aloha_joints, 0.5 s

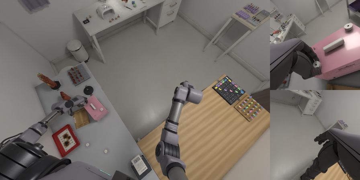R joints 20 -12 81 -12 -64 2, 597 -184 315, 0 0 -100, 100 0 0, 96, tips 15 -12 123, 26 105 124, 5 106 125, -16 106 122, -40 102 103. L joints -28 42 81 79 -24 -49, 258 518 133, 0 1 -100, -97 26 0, 16, tips 15 -30 124, 22 -62 126, 5 -60 125, -12 -43 56, -28 -40 51. Torso joints 745. Base. Camera 212 21 1052, 34 14 -93, 38 -93 0
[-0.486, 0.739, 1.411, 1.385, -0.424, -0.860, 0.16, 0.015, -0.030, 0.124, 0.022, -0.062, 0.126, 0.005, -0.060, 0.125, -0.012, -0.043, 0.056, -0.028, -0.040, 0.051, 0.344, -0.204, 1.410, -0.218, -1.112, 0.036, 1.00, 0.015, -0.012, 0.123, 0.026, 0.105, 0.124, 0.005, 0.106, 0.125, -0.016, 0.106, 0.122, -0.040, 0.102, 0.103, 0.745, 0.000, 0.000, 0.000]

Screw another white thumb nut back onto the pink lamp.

[-0.131, 0.745, 1.023, 1.596, -1.160, -1.887, 0.01, 0.016, -0.044, 0.121, 0.021, -0.052, 0.123, 0.005, -0.056, 0.123, -0.012, -0.043, 0.056, -0.027, -0.040, 0.051, 0.345, -0.203, 1.411, -0.217, -1.113, 0.036, 1.00, 0.015, -0.012, 0.123, 0.026, 0.105, 0.124, 0.005, 0.106, 0.125, -0.016, 0.106, 0.122, -0.040, 0.102, 0.103, 0.745, 0.000, 0.000, 0.000]
